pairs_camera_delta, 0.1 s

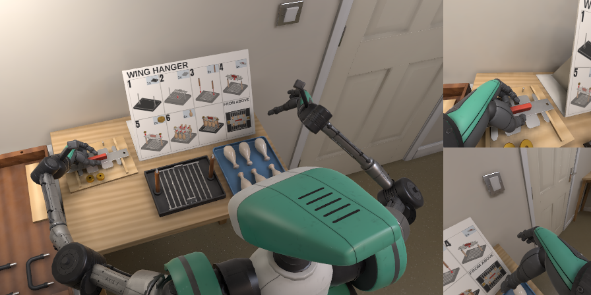R 189 -141 1405, -65 3 76, 61 -56 55, 96, tips 15 -12 123, 21 106 124, 4 106 125, -13 107 122, -28 104 102. L -403 32 1425, 58 26 77, 42 71 -56, 16, tips 15 -25 124, 15 -69 126, 6 -44 74, -10 -40 66, -21 -39 60. Base. Camera 1166, 8 -65 -76

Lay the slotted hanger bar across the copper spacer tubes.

R: position x=+0 y=+0 z=+0 index index_x=+0 index_y=+0 index_z=+0 ring ring_x=+0 ring_y=+0 ring_z=+0 | L: position x=+0 y=+0 z=+0 grip=-8 thumb thumb_x=+0 thumb_y=-5 thumb_z=+0 index index_x=+0 index_y=+7 index_z=+0 middle middle_x=+0 middle_y=+0 middle_z=+0 ring ring_x=+0 ring_y=+0 ring_z=+0 little little_x=+1 little_y=+0 little_z=-1 | base forward=+0 left=+0 turn_left=+0.0
